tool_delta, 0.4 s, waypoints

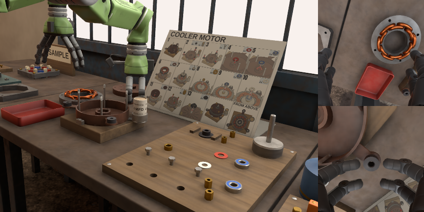R -59 272 888, 0 100 -1, -7 1 100, 33, tips 18 -23 130, 18 26 130, -18 22 130, -18 -21 130. L -329 183 1017, 0 100 0, 96 0 -27, 126, tips 18 74 147, 18 -74 147, -18 -74 147, -18 74 147. Base. Camera 307, 2 30 95, 100 -6 0

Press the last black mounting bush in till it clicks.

R500501491499500500497t500499500i500497500m500500500r500500500 L500500500500500500500 B500500500
